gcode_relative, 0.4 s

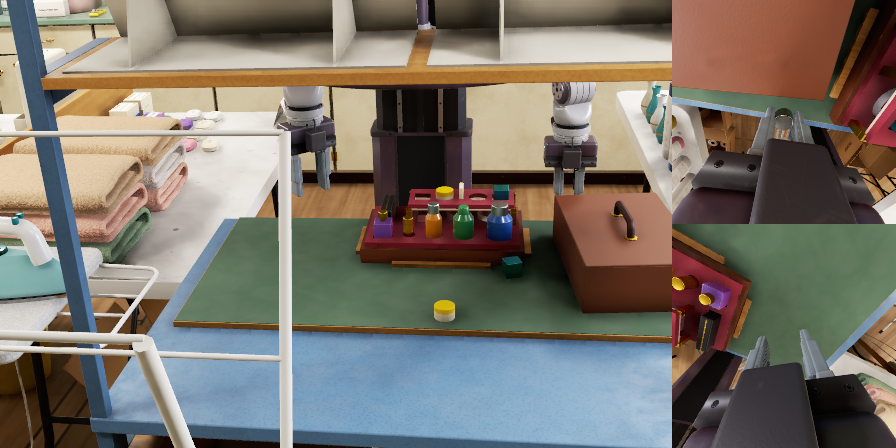R 467 -158 159, 0 0 -100, 63 -78 0, 45. L 311 319 72, 0 0 -100, 2 -100 0, 25. Base. Camera 1955 171 750, -90 -17 -40, -16 98 -6

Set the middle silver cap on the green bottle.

T2 G91 G1 X31.4 Y-46.0 Z53.4 A0.3 B-0.3 C-2.6 S16.9
